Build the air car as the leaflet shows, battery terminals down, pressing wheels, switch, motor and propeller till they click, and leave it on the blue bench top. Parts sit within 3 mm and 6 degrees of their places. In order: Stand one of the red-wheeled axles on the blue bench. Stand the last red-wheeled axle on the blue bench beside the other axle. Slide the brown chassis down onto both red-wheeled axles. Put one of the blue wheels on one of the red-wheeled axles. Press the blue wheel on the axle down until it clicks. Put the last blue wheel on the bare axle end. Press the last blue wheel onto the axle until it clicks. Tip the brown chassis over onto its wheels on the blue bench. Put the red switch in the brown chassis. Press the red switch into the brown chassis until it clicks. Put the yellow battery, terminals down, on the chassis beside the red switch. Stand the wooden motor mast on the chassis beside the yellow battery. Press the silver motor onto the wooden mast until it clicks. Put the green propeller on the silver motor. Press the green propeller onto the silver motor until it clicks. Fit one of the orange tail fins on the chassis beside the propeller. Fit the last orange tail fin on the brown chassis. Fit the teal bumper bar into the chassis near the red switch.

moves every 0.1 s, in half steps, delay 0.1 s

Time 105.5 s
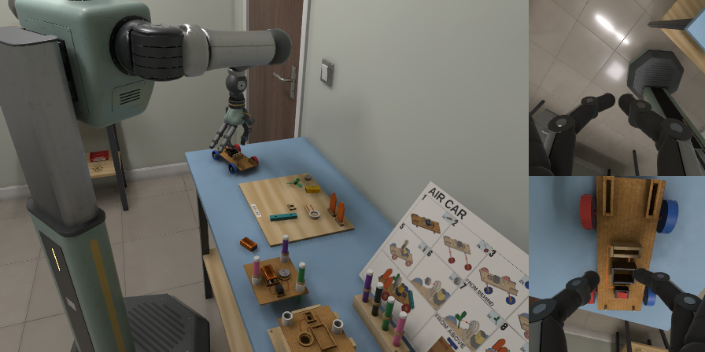C531 R484664580502600497430500428037t500472645i523601630m500526647r477603629e510562524 L362587623500600499580500440003t500511645i523399631m500491646r477399631e305494578

R593500421499462478500
R595498420499462478500
R591498420497464479500
R592500422495464478500
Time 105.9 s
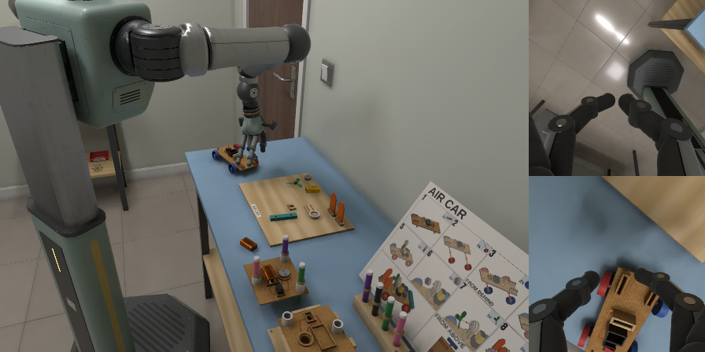C531 R504664563518598500454509412037t500472645i523602629m500526647r477603629e521557510 L362587623500600499580500440003t500511645i523399631m500491646r477399631e305494578

R592500422492464477500e529478445
R593498421490464478500
R593500421489464476500
R592502422489466476500e527510421
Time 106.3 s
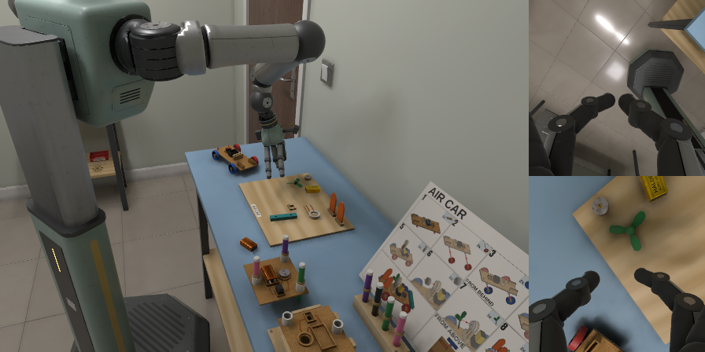C531 R524664546534594501481508402037t500472645i523603629m500526647r477603629e528552496 L362587623500600499580500440003t500511645i523399631m500491646r477399631e305493578

R590500423490466478500e526522406
R577506432491470480500e519530407 Le505502502
R561512445493476483500e512534418
R535520469496486489500e503526460
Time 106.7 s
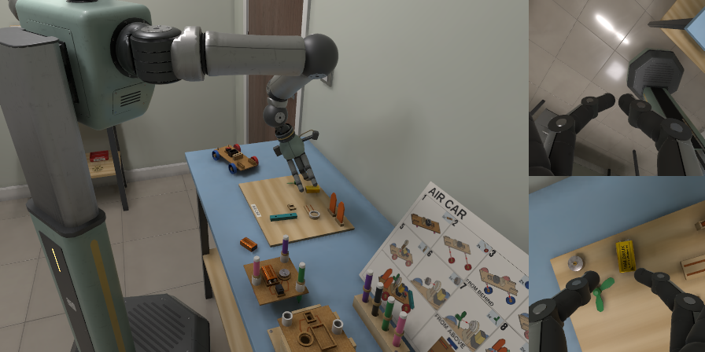C531 R542665531547588504506501400037t500472645i523603629m500526647r477603629e533556477 L363587623500600500580500440003t500511645i523399631m500491646r477399631e305494577

R511528487497494495500
R498514501
hold
hold
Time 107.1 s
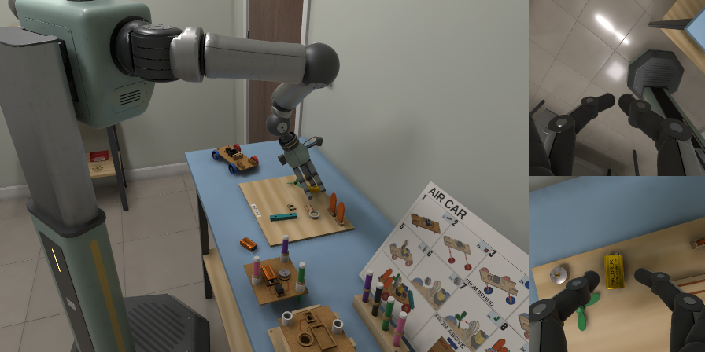C531 R546670528550586505511499401037t500472645i523603629m500526647r477603629e533560472 L363587623500600499580500440003t500511645i523399631m500491646r477399631e305494578

hold
R496506497
R493516499
R494528501
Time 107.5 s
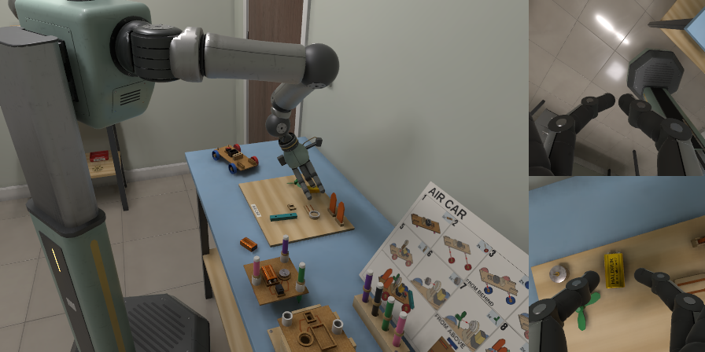C531 R545671528550586505511499401037t500472645i523603629m500526647r477603629e533560472 L362587622500600500580500440003t500511645i523399631m500491646r477399631e305494578

R496534500
R497530499
R499522498
hold
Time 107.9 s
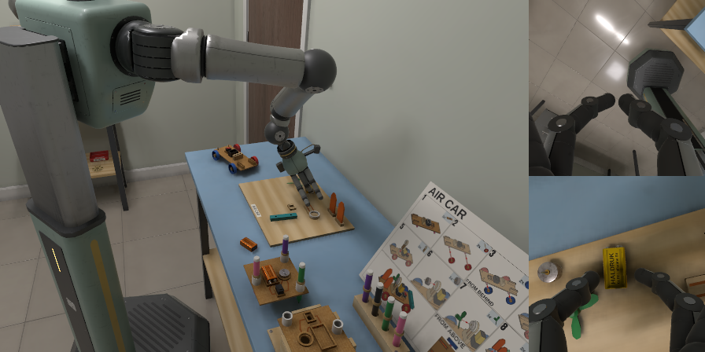C531 R544677528550586505510499401037t500472645i523603629m500526647r477603629e533564475 L363587623500600499580500440003t500511645i523399631m500491646r477399631e305494578

hold
hold
R499500498t500503500m500496500
Rt500506500m500492500
Rt500510500
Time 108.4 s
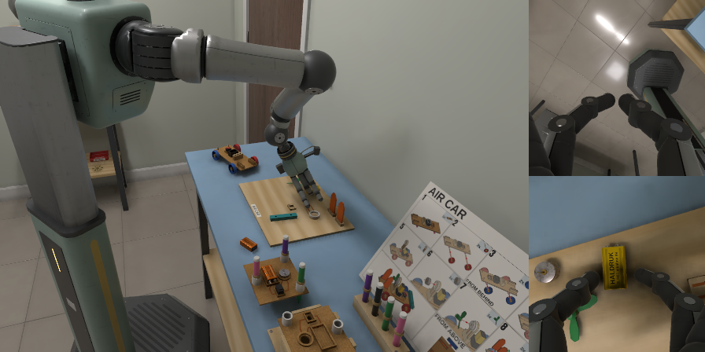C531 R544678528550586505511499401036t500473645i523603629m500526647r477603629e532565475 L362587623500600500580500440003t500511645i523399631m500491646r477399631e305494578

Rt500504500m500494499
Rt500505500m500495499
Rt500501500
Rt500506498i500496503m500490497r500498502
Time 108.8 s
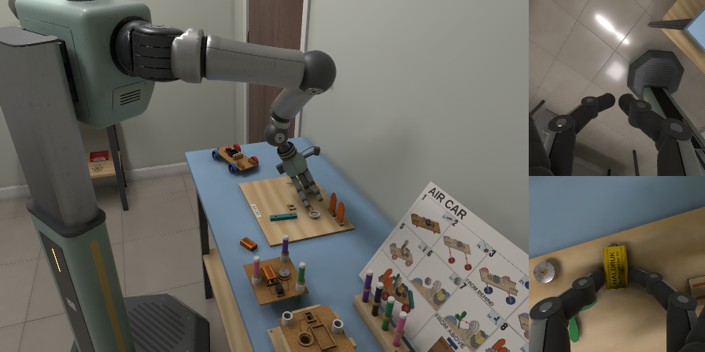C531 R544678528550586505511499401023t500479645i523603629m500519647r477603629e532565475 L362587623500600499580500440003t500511645i523399631m500491646r477399631e305494578

Rt500509496i500494505m500484494r500494505
R499492498t500510496i500494505m500484494r500492506
R499480498t500511497i500494505m500483494r500493505
R499460498t500510497i500494505r500494505
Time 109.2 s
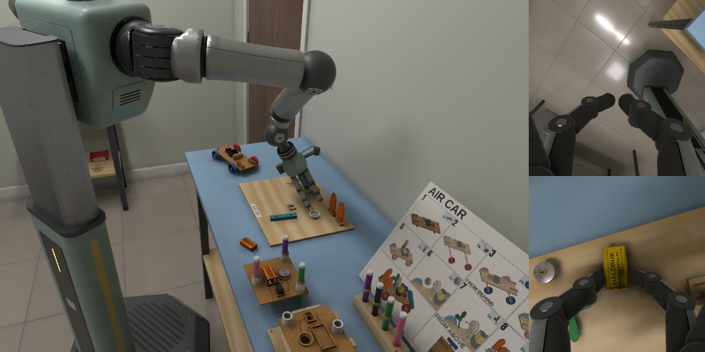C531 R544678528550586505511499401021t500480644i523598633m500518646r477597634e532565475 L362587623500600499580500440003t500511645i523399631m500491646r477399631e305494578

R499436498504502503500i500493505r500493504
R491420505512506509500i500493504m500484494r500493504
R476414518522512520500i500493504r500493504
R454430532531518531500i500493504r500493504
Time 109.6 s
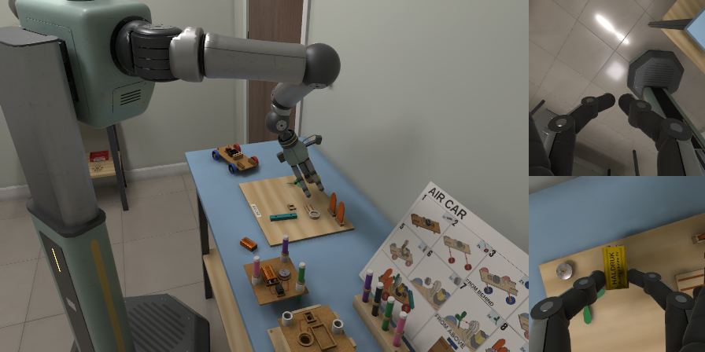C531 R544666529547588508509504400020t500480645i523590639m500518647r477588639e534559468 L362587623500600499580500440003t500511645i523399631m500491646r477399631e305494578

R433466549537522539500i500493504r500493504e500488459
R421490560540524544500i500493504r500493503
R419500563538524548500
R419500563536526549500
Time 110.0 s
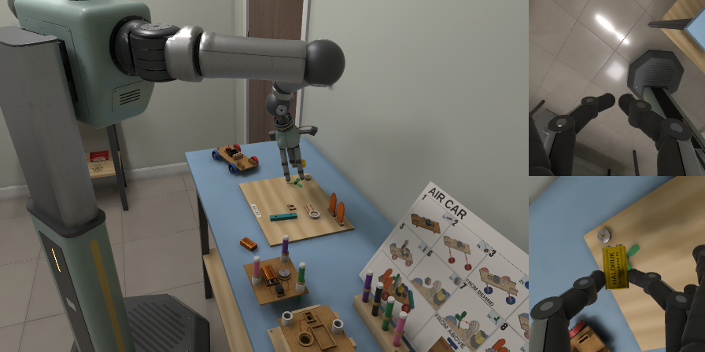C531 R530657539526593526489530405020t500480645i523582644m500518647r477581644e533556458 L362587622500600500580500440003t500511645i523399631m500491646r477399631e305493578

R416500563534526552500
R415500561530524554500
R416502563528522558500e498526505
R418502562523520558500
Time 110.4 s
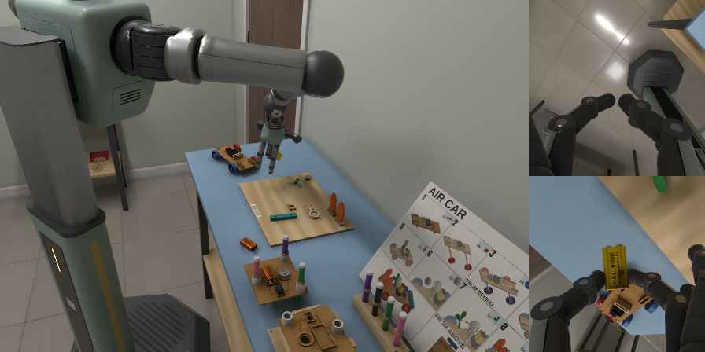C531 R512657554498589546457541419020t500480645i523579645m500518647r477578644e533561456 L362587623500600500580500440003t500511645i523399631m500491646r477399631e305493578

R419504563520520560500
R416504563519518563500
R414504564515516565500
R421504560512512559500
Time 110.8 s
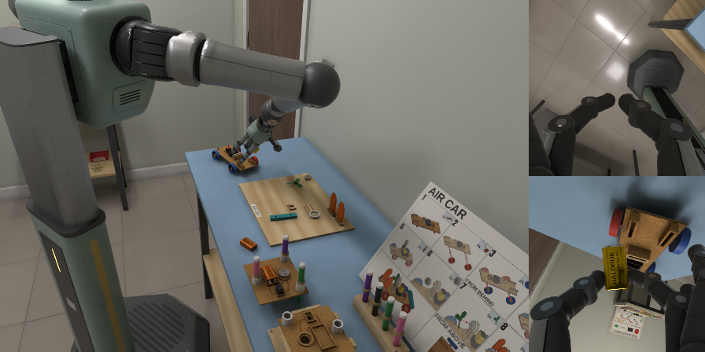C531 R494657568470573561431528433020t500480645i523579645m500518647r477578644e532569460 L362587623500600499580500440003t500511645i523399631m500491646r477399631e305494578

R431506552509510552500e487552542
R450512534506508540500e488542532
R473520517505506522500
R490520503503502510500
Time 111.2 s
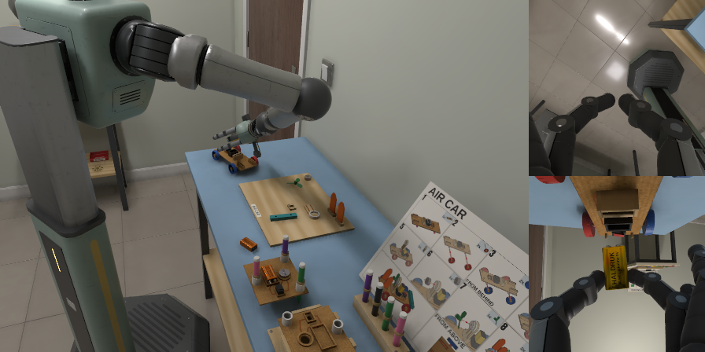C531 R480658580451553569420503440020t500480645i523579645m500518647r477578644e530579467 L362587623500600499580500440003t500511645i523399631m500491646r477399631e305494578

hold
hold
R499500498
hold
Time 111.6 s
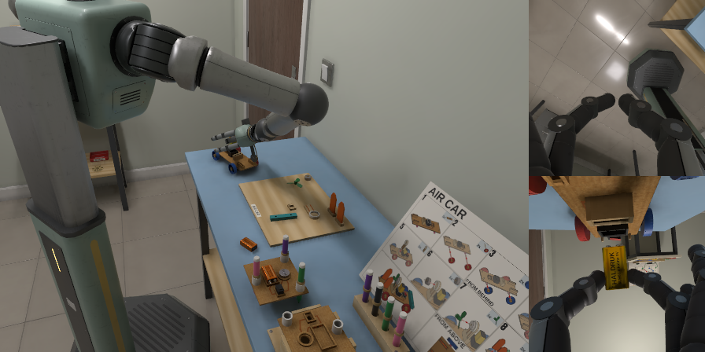C531 R478660581449550570419500441020t500480645i523579645m500518647r477578644e529582468 L362587623500600500580500440003t500511645i523399631m500491646r477399631e305494578

R499502498503500501500
R501506497504500503500
R500508496506500506500
R501510497509502509500
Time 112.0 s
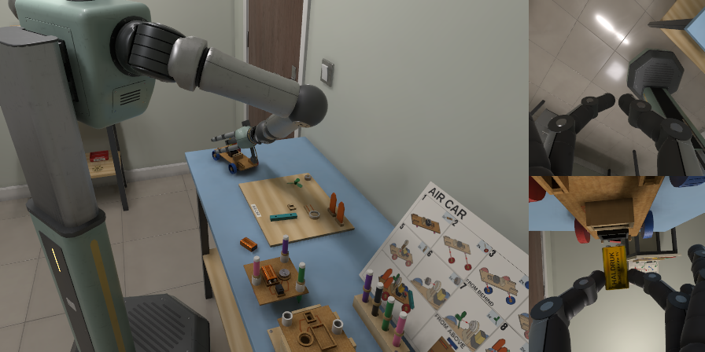C531 R479661581448548571419500441020t500480645i523579645m500518647r477578644e529583468 L362587623500600499580500440003t500511645i523399631m500491646r477399631e305494578

R501514497507502508500
R499514498504500503500
R499514498
R499514498
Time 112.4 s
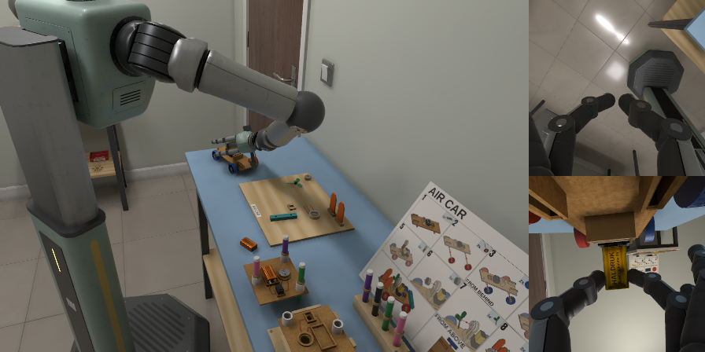C531 R479665581447543573419499441020t500480645i523579645m500518647r477578644e527586468 L362587623500600500580500440003t500511645i523399631m500491646r477399631e305494578

R501516497
R501518497
R499514498
hold
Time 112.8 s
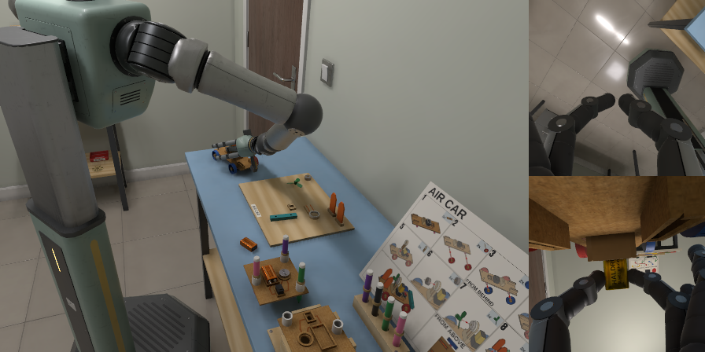C531 R479668581447543573419499441020t500480645i523579645m500518647r477578644e526588468 L362587623500600499580500440003t500511645i523399631m500491646r477399631e305494578

hold
hold
hold
L499498498500498500500
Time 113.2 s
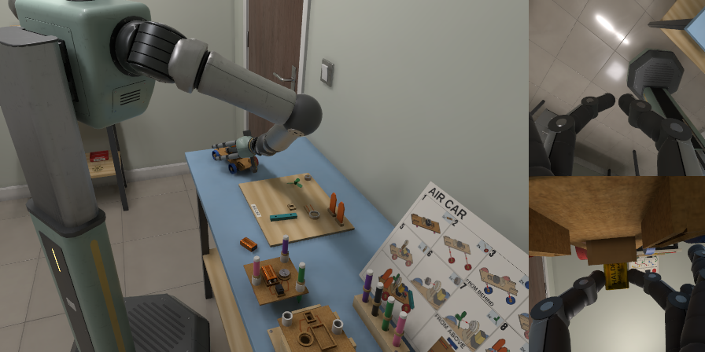C531 R479669581447543573419499441020t500480645i523579645m500518647r477578644e526589469 L362587623500600499580500440003t500511645i523399631m500491646r477399631e305494578

L497498499499494498500
L498500501500488496500
L497502504499484494500
L495502507498478492500
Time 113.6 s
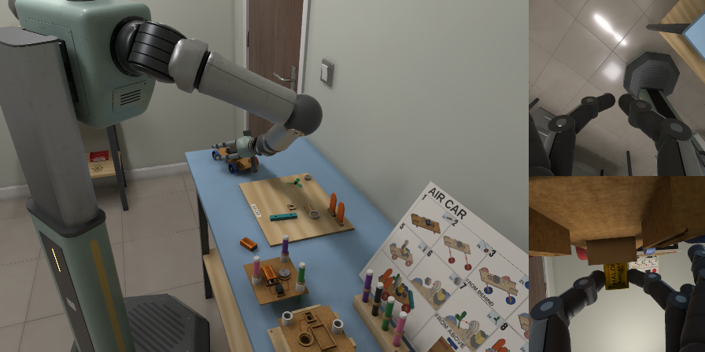C531 R479669581447543573419499441020t500480645i523579645m500518647r477578644e526589469 L362587623502600499584498445003t500511645i523399631m500491646r477399631e304495578

L494504510497472490500
L495508512497466490500
L495508512496462489500
L496510514493458488500
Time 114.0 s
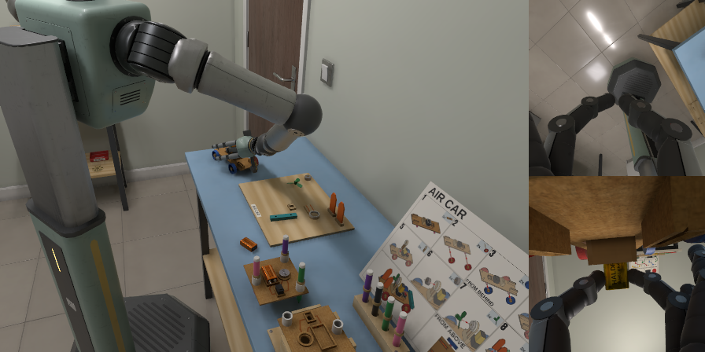C531 R479669581447543573419499441020t500480645i523579645m500518647r477578644e526589469 L362589626509600498593491465003t500511645i523399631m500491646r477399631e299499579

L496514514490452485500
L497516515487448484500
L498520517485446485500e475542512
L498522517482442485500e475548512
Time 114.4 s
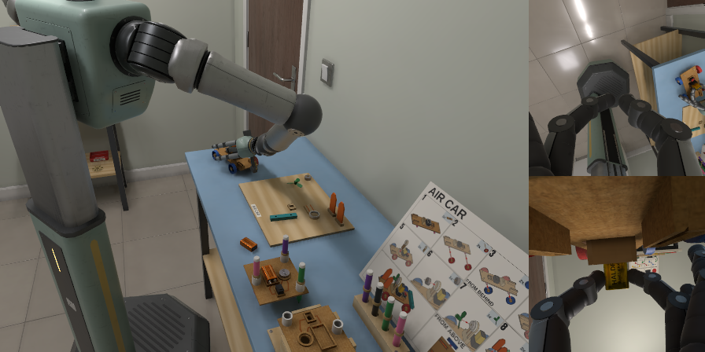C531 R479669581447543573419499441020t500480645i523579645m500518647r477578644e526589469 L362592630521598495598479502003t500511645i523399631m500491646r477399631e293508581

L503528517479438482500e474560515
L507532517475436484500
L509536516469434485500
L515540515464434485500
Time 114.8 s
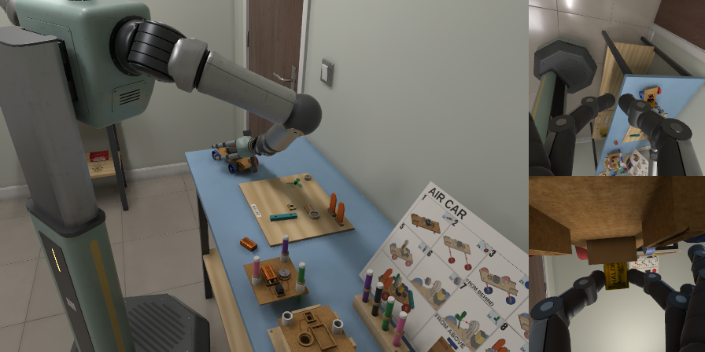C531 R479669581447543573419499441020t500480645i523579645m500518647r477578644e526589469 L363599634536593491582473550003t500511645i523399631m500491646r477399631e287520583

L520542512463436486500e489576522
L526546511459434488500e492580523
L532548508456436490500e500580525
L541552505450436491500e508586530
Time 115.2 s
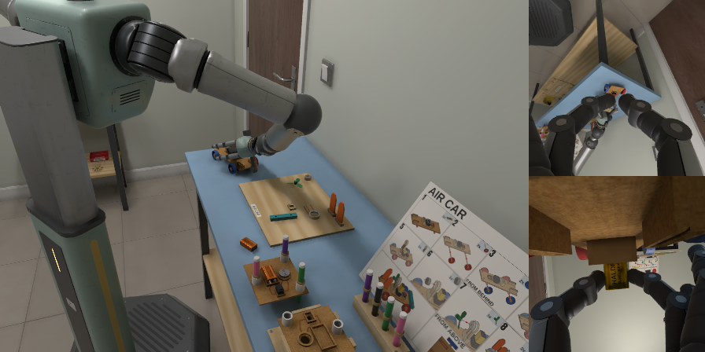C531 R479669581447544573419499441020t500480645i523579645m500518647r477578644e526589469 L370610637552584485539492592003t500511645i523399631m500491646r477399631e285540589

L549554502446440493500
L558554498443442497500
L565554494441444501500e533580534
L572552490439448502500
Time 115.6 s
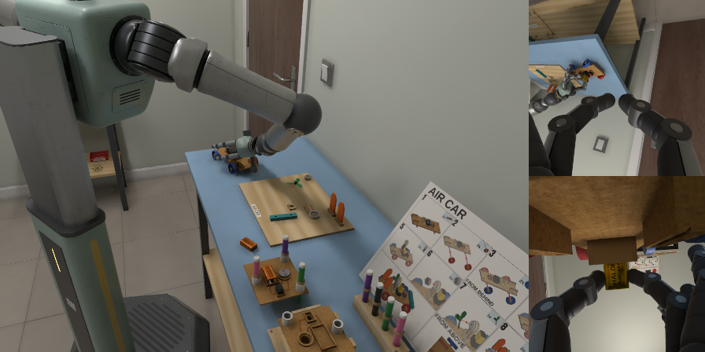C531 R479669581447544573419499441020t500480645i523579645m500518647r477578644e526589469 L380620638561576477502527596003t500511645i523399631m500491646r477399631e288554594

L579548486438450504500
L584550479437454510500e554572532
L589544476438458512500e560560533
L593538474440462515500e566554532
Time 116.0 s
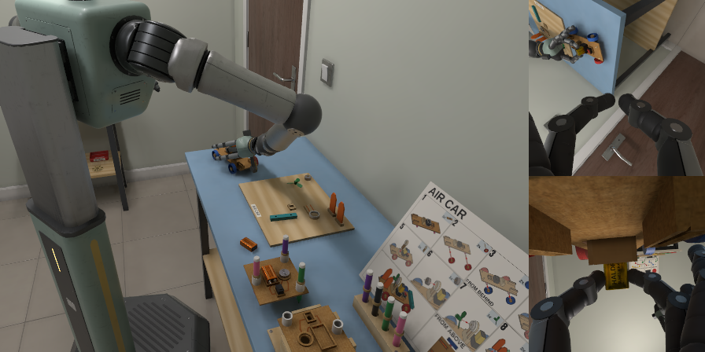C531 R479669581447544573419499441020t500480645i523579645m500518647r477578644e526589469 L398631634567566467469566568003t500511645i523399631m500491646r477399631e298570601

L593536469442464519500e569552530
L592532465444468522500e573544528
L592528460446472523500e577538528
L595524457448474526500e584534527
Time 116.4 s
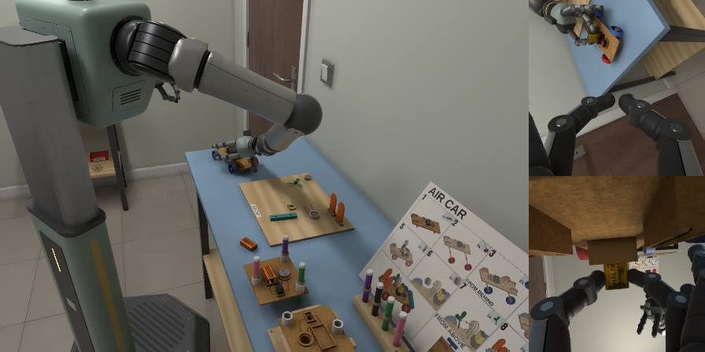C531 R479669581447543573419499441020t500480645i523579645m500518647r477578644e526589469 L418639628567560457445580525003t500511645i523399631m500491646r477399631e312581608

L592522456450474530500e584528524
L586516457455476530500e580518520
L582514454459480529500e580514517
L573510455464482529500e578512514
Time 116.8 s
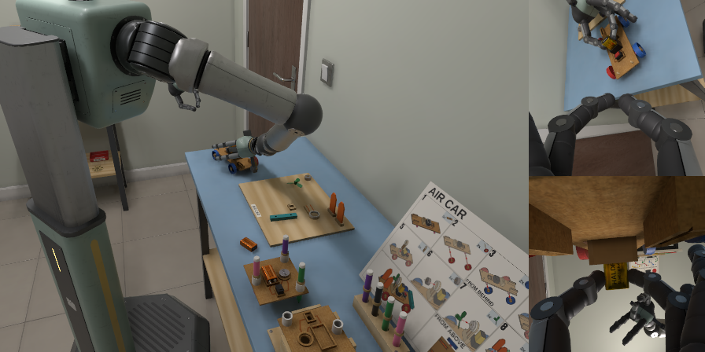C531 R479669581447543573419499441020t500480645i523579645m500518647r477578644e526589469 L438643618563557448428568486003t500511645i523399631m500491646r477399631e330587613

L572508453467482532500e577506512
L565506457472484532500e574498509
L559506458474484531500e571496509
L554504461477486529500e566496504
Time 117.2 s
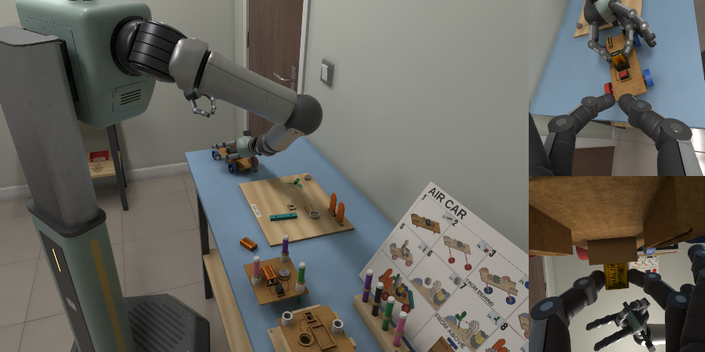C531 R479669581447543573419499441020t500480645i523579645m500518647r477578644e526589469 L453646609556558441417542463003t500511645i523399631m500491646r477399631e345588615

L549502464481488527500e562494500
L543502467484488525500e560492501
L535502469488488523500e551490501
L530500472489490522500e545492498
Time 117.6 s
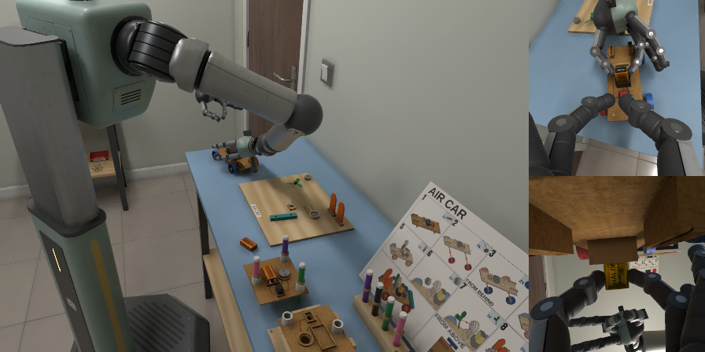C531 R479669581447543573419499441020t500480645i523579645m500518647r477578644e526589469 L463647601550561438415519450003t500511645i523399631m500491646r477399631e358587616

L526498477492492518500e543492499
L522500481494492515500e536492498
L516498484495494512500e528492496
L511498487496496509500e526494497
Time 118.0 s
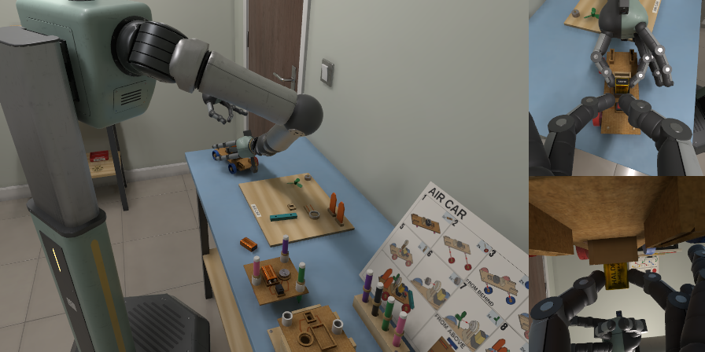C531 R479669581447543573419499441020t500480645i523579645m500518647r477578644e526589469 L469647597546563438417505444003t500511645i523399631m500491646r477399631e366585615

L507500492497496506500
hold
L498498497
hold
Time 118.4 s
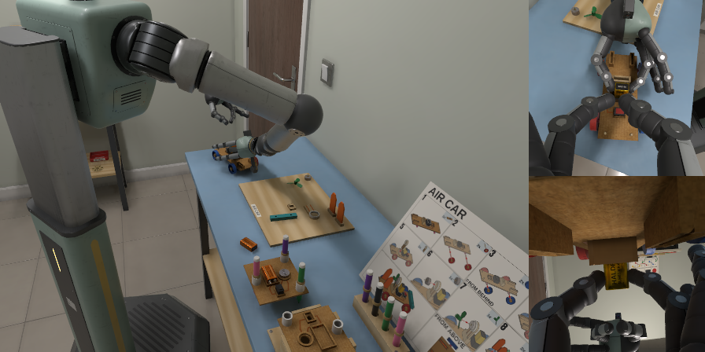C531 R479669581447543573419499441020t500480645i523579645m500518647r477578644e526589469 L470647595544564437418500443003t500511645i523399631m500491646r477399631e369584615

hold
hold
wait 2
L496498500
hold
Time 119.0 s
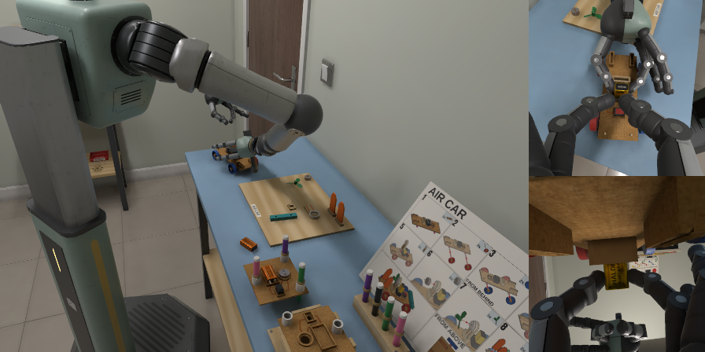C531 R479669581447543573419499441020t500480645i523579645m500518647r477578644e526589469 L470647595545564437418501443003t500511645i523399631m500491646r477399631e369585615

hold
Rm500485495r500499501
Rt500505498m500493498
R497500499t500499500m500499500r500500499
R497502499m500501500r500500499
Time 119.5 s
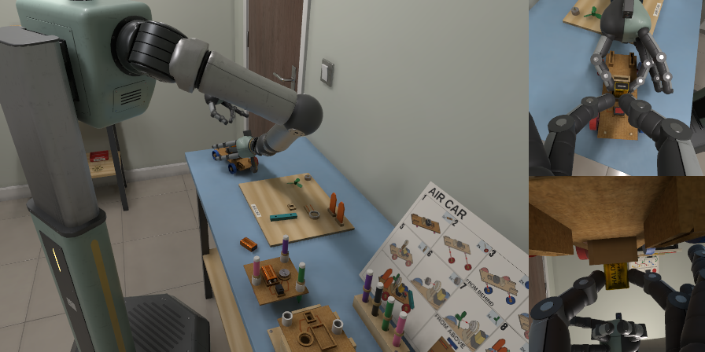C531 R479669581447543573419499441021t500480645i523579645m500518647r477578645e526589469 L470647596545564437418501443003t500511645i523399631m500491646r477399631e369585615

Rt500499500
Rt500499500m500501500r500501500
R498496497t500498500i500502499m500502500r500502500
R499484498t500494500i500504498m500506499r500505498
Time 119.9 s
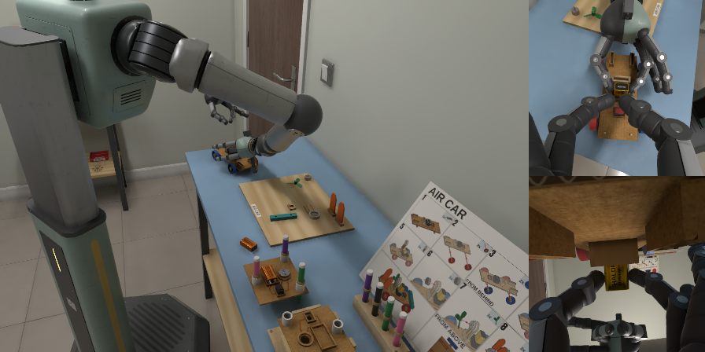C531 R479669581447543573419499441024t500478645i523579645m500520647r477578644e526589469 L470647596545564437418501443003t500511645i523399631m500491646r477399631e369585615

R501470497t500491500i500513492m500509499r500513493 L496500497
R506454490498500497500t500493500i500516490r500517490
R516450475494498494500t500496500i500513491r500515490
R541470445487496484500i500511492r500510493
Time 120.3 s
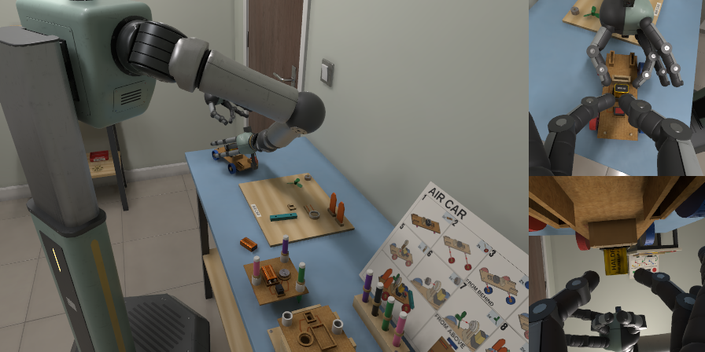C531 R479664580447544573419500442039t500471645i523590639m500527646r477590638e528585466 L470648595544564437418501443003t500511645i523399631m500491646r477399631e369585615

R562496418480492477500i500508494r500507495
R574508406476492472500r500505496e513440454
R578510402475492471500i500502498e509442454 L499498498
R575510404475490471500i500501499
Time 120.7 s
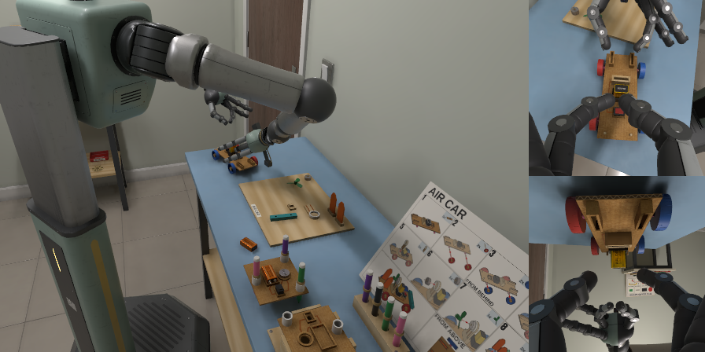C531 R492661564453561564421504438042t500470645i523602630m500529646r477602630e531573455 L470648595545564437418501443003t500511645i523399631m500491646r477399631e369585615

R573510405476490472500r500502498
R575510404476492472500i500503497
R575510404475490471500
R574510406474490473500
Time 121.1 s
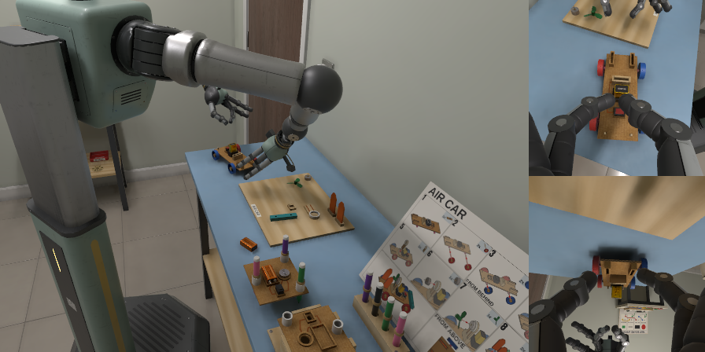C531 R508664542464580548427508433042t500470645i523601631m500529646r477601631e531564444 L470648595544564437418501443003t500511645i523399631m500491646r477399631e369585615

R576510403472490474500
R575512404470488475500
R575512404469488474500e500486496
R575510408472488474500e500486496
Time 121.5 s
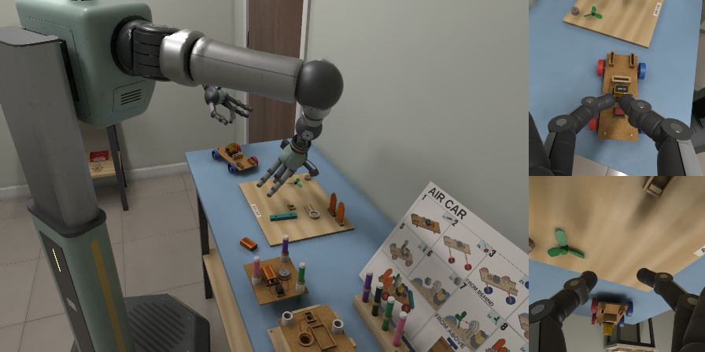C531 R525666521477593529434507425042t500470645i523601631m500529646r477601631e529560438 L470648595544564437418501443003t500511645i523399631m500491646r477399631e369585615

R574510406472488474500e500490496
R566510413474490478500
R554508429478492480500
R541506450485494485500
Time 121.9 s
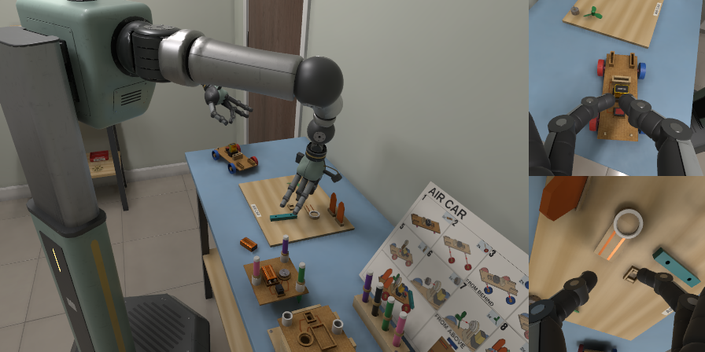C531 R541669501492599508441502419042t500470645i523601631m500529646r477601631e528558435 L470648595544564437418501443003t500511645i523399631m500491646r477399631e369585615

R523502471491496491500
R510500485
R500498496
hold
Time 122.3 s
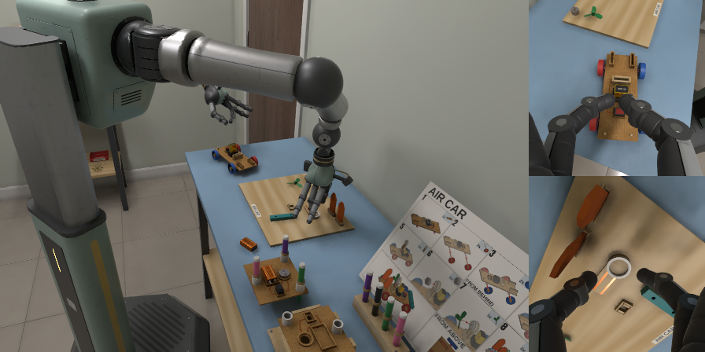C531 R547670493499600500444500417042t500470645i523601631m500529646r477601631e528558434 L470648595544564437418501443003t500511645i523399631m500491646r477399631e369585615

R496498500499500498500
hold
hold
hold
